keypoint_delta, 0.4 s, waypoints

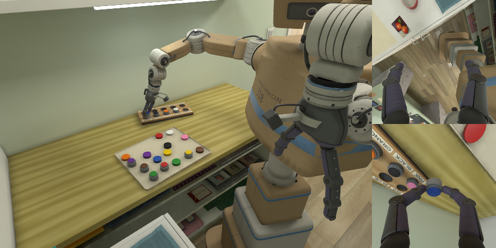R -221 566 1045, -33 94 9, -27 0 -96, 32, tips 0 -25 146, 0 24 146. L 193 291 291, 0 100 0, -17 0 98, 126, tips 0 75 146, 0 -74 147. Base. Camera 661, -2 52 85, 100 3 0

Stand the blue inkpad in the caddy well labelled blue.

R508509617497499487504499513t500517494i500475490 L500500501500500499500500499
